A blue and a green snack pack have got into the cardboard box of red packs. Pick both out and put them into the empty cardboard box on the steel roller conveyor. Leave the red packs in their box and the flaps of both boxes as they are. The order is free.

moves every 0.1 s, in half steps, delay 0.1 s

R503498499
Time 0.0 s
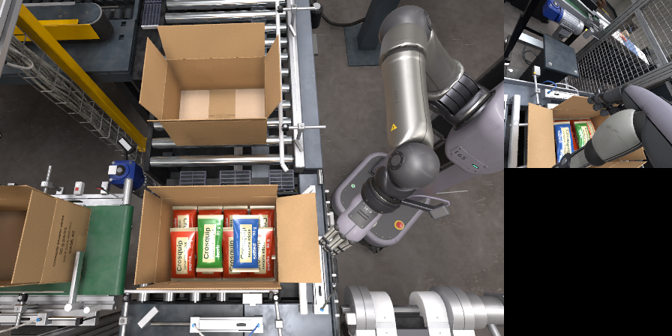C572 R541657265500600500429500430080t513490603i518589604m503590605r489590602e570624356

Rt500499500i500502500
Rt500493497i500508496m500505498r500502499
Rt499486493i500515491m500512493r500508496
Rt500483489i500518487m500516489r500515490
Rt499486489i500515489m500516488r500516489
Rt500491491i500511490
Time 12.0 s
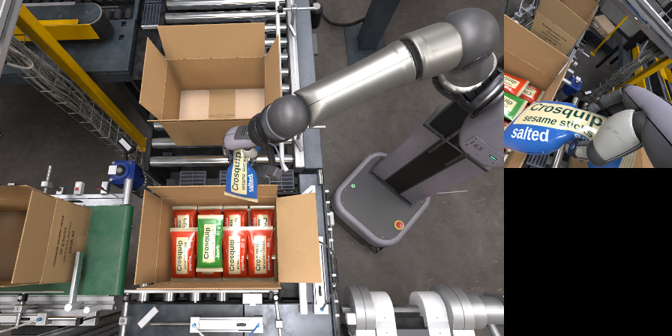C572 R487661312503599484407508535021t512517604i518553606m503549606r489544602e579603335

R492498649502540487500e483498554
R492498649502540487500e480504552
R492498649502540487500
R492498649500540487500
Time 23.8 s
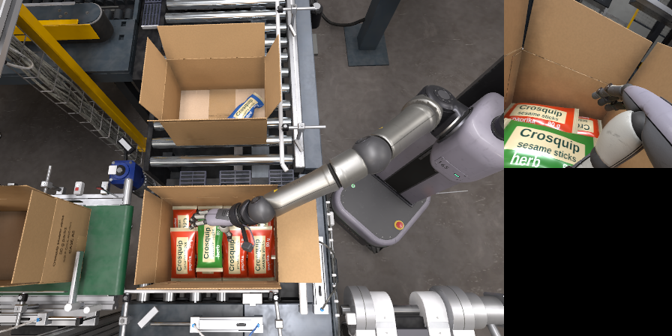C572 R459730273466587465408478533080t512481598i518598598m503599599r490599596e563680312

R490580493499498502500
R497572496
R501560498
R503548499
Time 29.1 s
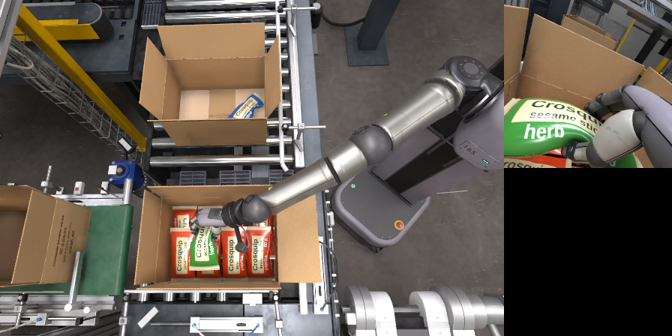C572 R458713272466587464408477532031t513513605i518557606m503557605r490552602e560662313

R504476502
hold
hold
R503494499e498500499
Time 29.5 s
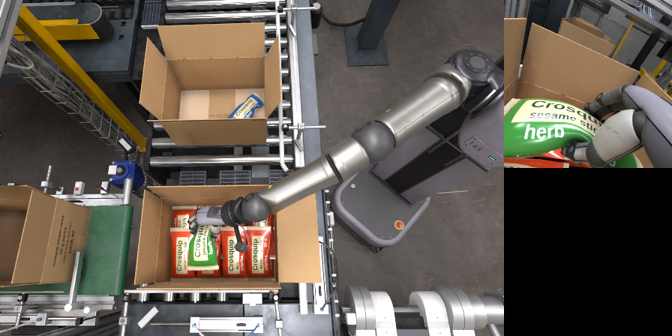C572 R458710272466587464408477532031t513513605i518557606m503557605r490552602e560659313

hold
hold
hold
hold
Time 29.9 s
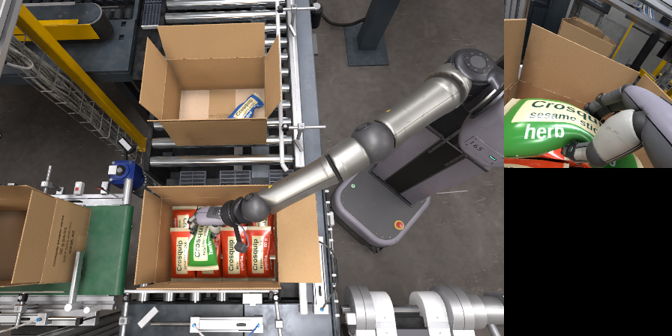C572 R458710272466587464408477532031t513513605i518557606m503557605r490552602e560659313

hold
R508466502
R512434503
R515398505
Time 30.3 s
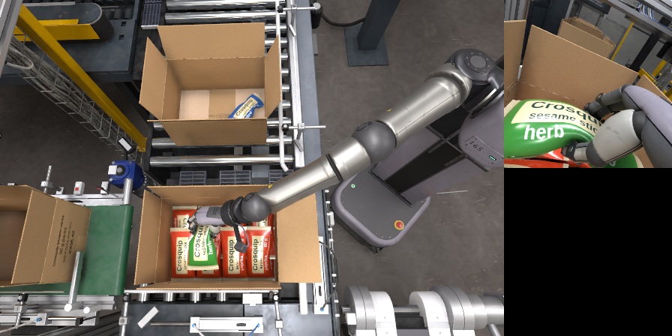C572 R458706272466587464408477532031t513513605i518557606m503557605r490552602e561654312

R519378511
R522366519501502498500
R524364533503504495500
R527372555502508490500
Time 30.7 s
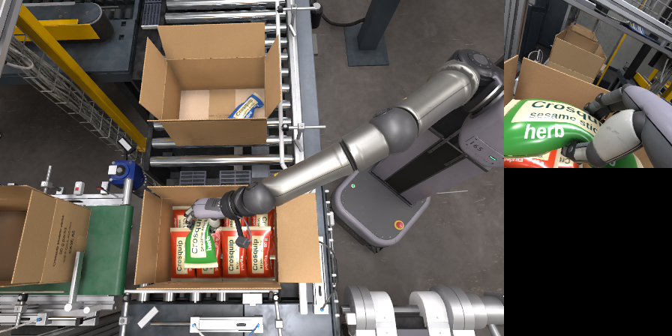C572 R461686275466587465408478533031t513513605i518557606m503557605r490552602e565637312

R530386576502510487500
R533410599501514483500
R531434617503518479500
R531458627504520478500
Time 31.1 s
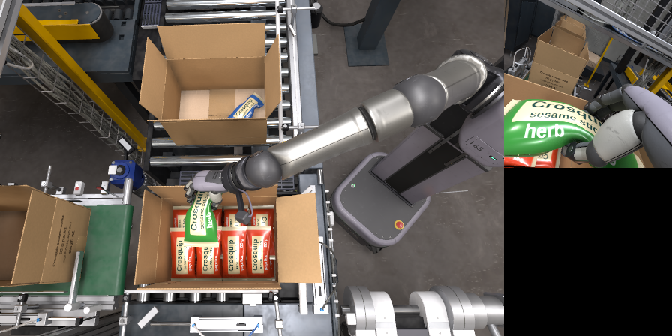C572 R465671290471590468409485539031t513513605i518557606m503557605r490552602e569620320

R530476634505520476500
R531488636505520476500
R530494638505522476500i500497500e505458569
R530496638505522476500e501466569
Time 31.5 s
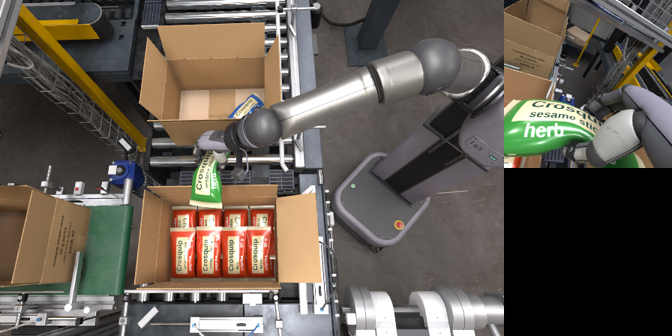C572 R470668312480594473413496550031t513513605i518557606m503557605r490552602e571612330

R529496640505522476500e499474568
R529498640505520476500m500499500r500498500
R529498640506520474500t500503500
R529496640506522474500
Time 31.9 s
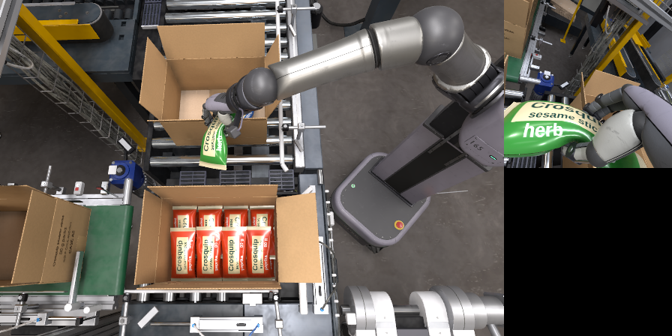C572 R474668335491597477420506560030t513513605i518556606m503556605r490551603e571608341

R527496639505522476500
R528496637505522476500i500497499m500499500
R528500637505522476500
R528506637505522476500t500504499
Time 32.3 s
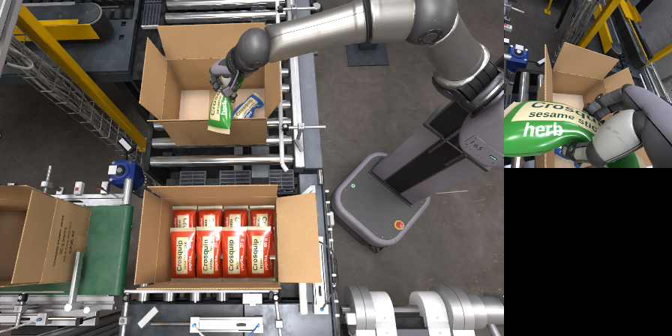C572 R479668358502598480430516569029t513513605i518556606m503555605r490551603e570608351

R526514636505520476500
R524534631504520478500
R522554621503518479500t500503500
R519582604504516482500
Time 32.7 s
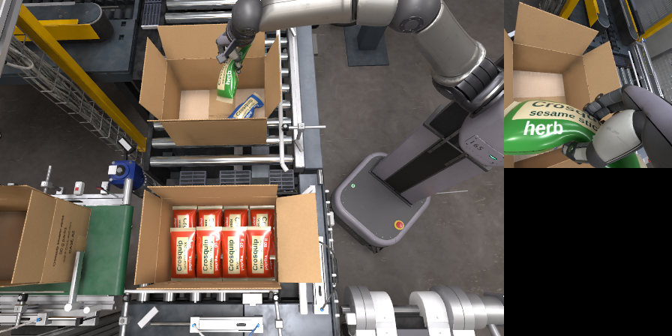C572 R483673380512597481441523577028t513514604i518556606m503555605r490551603e566612360

R514602584502512486500
R508620557502510490500
R505630536
R500636518
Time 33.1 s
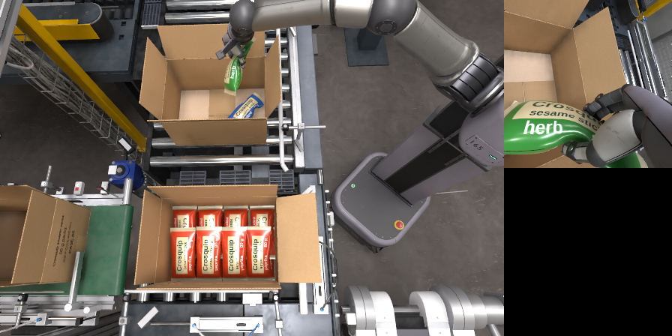C572 R484691392518596481447526581028t513514605i518556606m503555605r490551603e560621364

R498640508e464568512
R498640504r500498499
R499640502500500500500
R499638502
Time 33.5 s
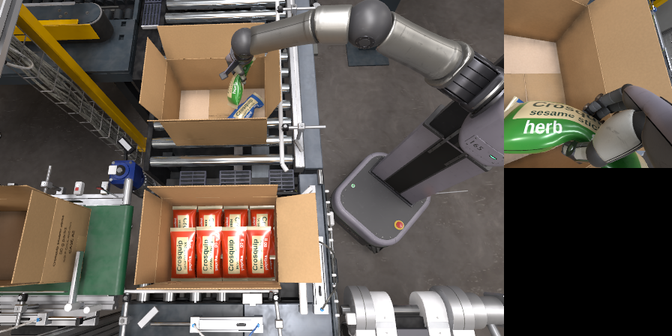C572 R483715393519596481448526581028t513514605i518556605m503555605r489550602e554632365

R497634501
R499624502
R501614503
R506598505
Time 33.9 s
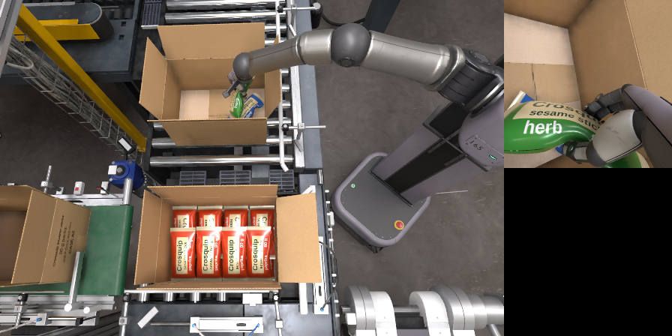C572 R483737393519596482448526581028t513514605i518556605m503555605r489550602e549648365

R510584507
R511568505
R509552504
R507532503
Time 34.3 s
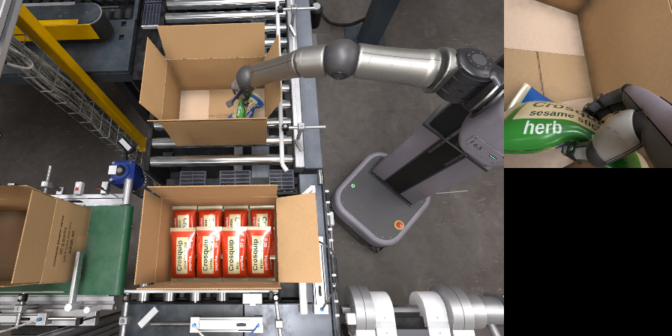C572 R484750394519596481448526581028t513514605i518556605m503555605r489550602e549659366

hold
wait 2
R503498499
hold
hold
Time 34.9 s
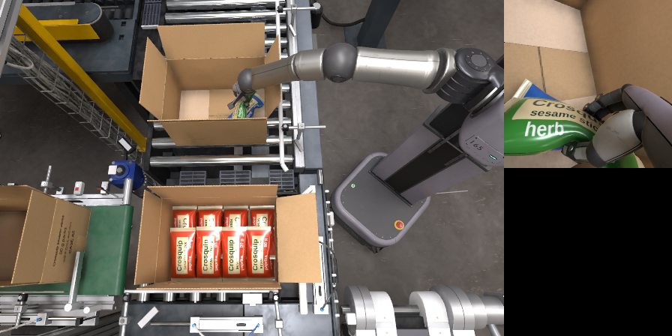C572 R484752395519596481448526581028t513514605i518555605m503555605r489550602e549660366

hold
R503498499t500502500i500499500m500501500r500500501
Rt499495501i500509502m500510502r500511502
Rt499486500i500522501m500523501r500524502
Rt500482500i500526499m500522501r500528500
Rm500519499
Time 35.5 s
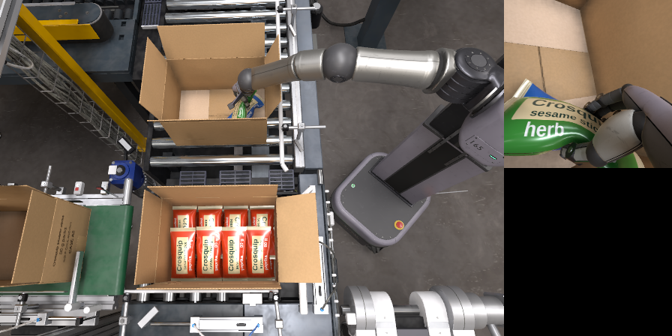C572 R484752395519596481448526581051t512506605i518570607m503569607r489566605e549661366

Rr500513498
Rr500506498
hold
R503486499
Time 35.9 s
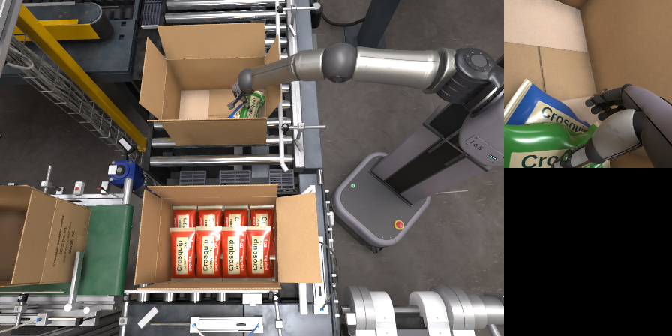C572 R484752395519596481448526581076t513495605i518583605m503583606r489583603e549661366

R501458498
R500426496
R501396494
R503376495
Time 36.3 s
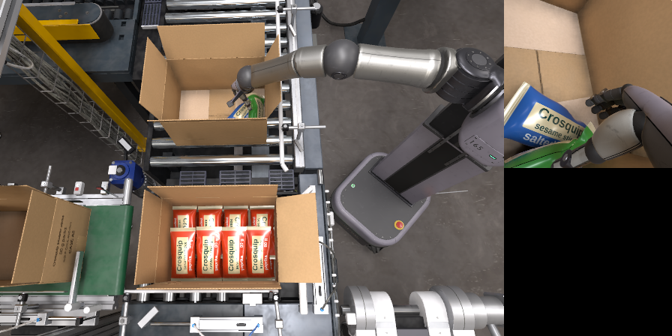C572 R484745394519596481448526581076t513495605i518583605m503583606r489584602e549652366

R504362495
R506358496
R506356496e533406505
R508356497
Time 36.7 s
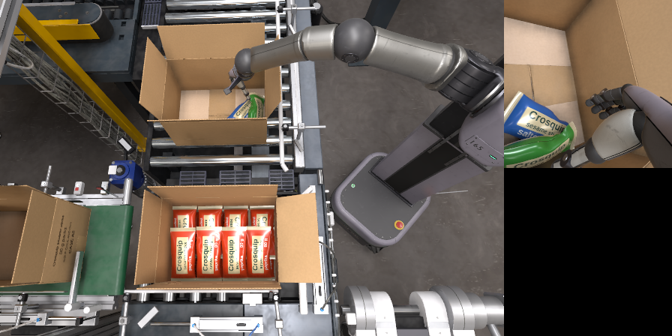C572 R484723394518597481448526581076t513495605i518583605m503583606r489584602e553635365

R508358497
R508362497
R507372494
R507386494
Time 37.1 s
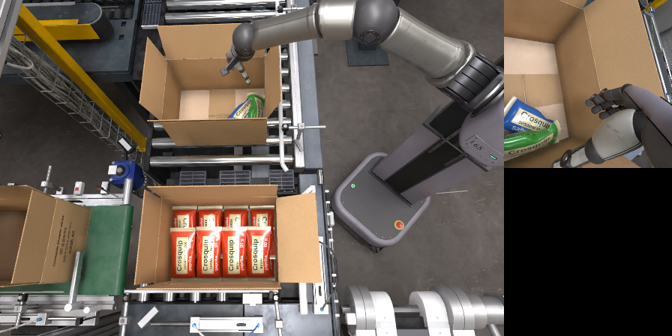C572 R485700393518597481448526581076t513495605i518583605m503583606r489584602e559622365

R504400495
R504420495
R504448497
hold
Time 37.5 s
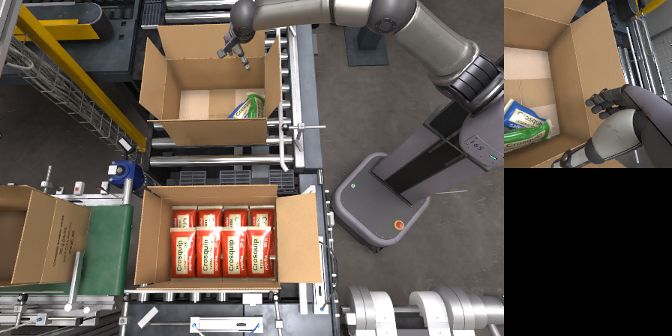C572 R485684393518596481448526581076t513495605i518583605m503583606r489584602e562617365

hold
hold
hold
hold
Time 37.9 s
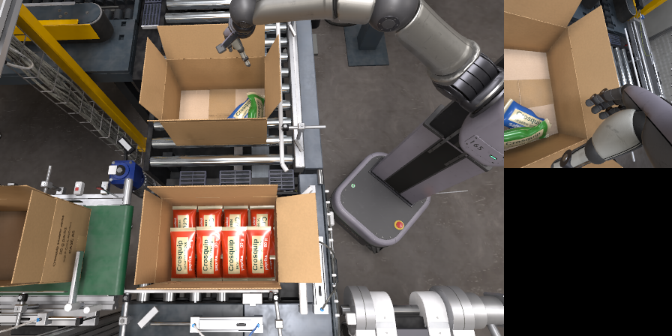C572 R485683393519596481448526581076t513495605i518583605m503583606r489584602e562617365

hold
hold
hold
hold
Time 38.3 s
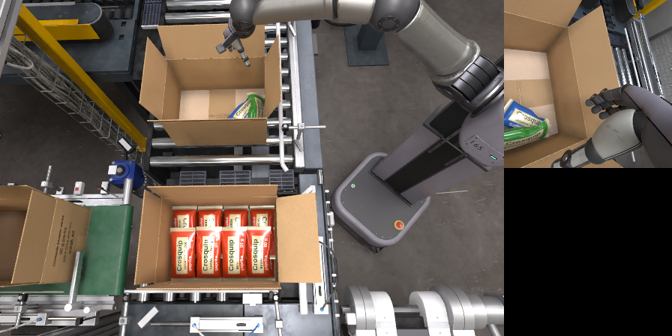C572 R485683393519596481448526581076t513495605i518583605m503583606r489584602e562617365

hold
hold
hold
hold
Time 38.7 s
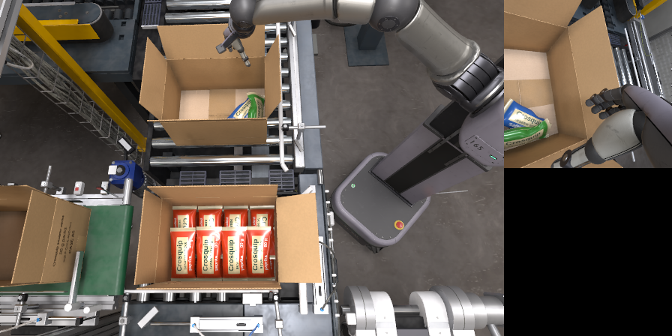C572 R485683393519596481448526581076t513495605i518583605m503583606r489584602e562617365

done
